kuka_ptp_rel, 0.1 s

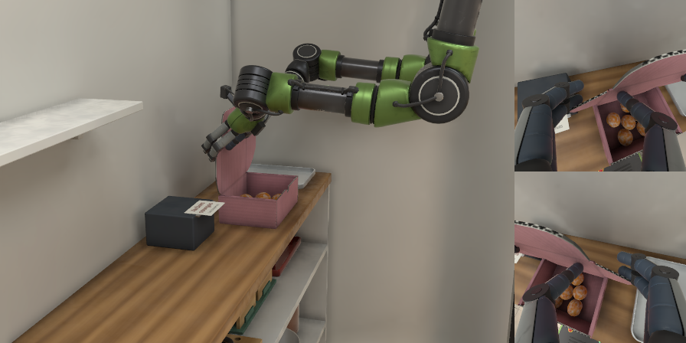R joints 1 1 95 57 -77 49, 591 -105 178, 66 26 -71, 33 -94 -4, 49, tips 0 -33 145, 12 32 146, -12 34 146. L joints 0 2 93 57 -78 49, 595 90 177, 64 -29 -71, -37 -93 5, 48, tips 0 33 146, 12 -31 146, -12 -33 146. Torso joints 832. Base. Camera 124 1448 534, 26 -92 -28, -96 -27 -1

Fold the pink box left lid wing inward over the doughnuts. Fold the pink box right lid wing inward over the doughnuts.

R: PTP_REL {A1 -1.11, A2 -1.22, A3 0.88, A4 -0.31, A5 4.03, A6 2.63}
R: GRIP(48.6)
L: PTP_REL {A1 -0.99, A2 -1.16, A3 0.89, A4 -0.30, A5 3.81, A6 2.68}
L: GRIP(48.0)
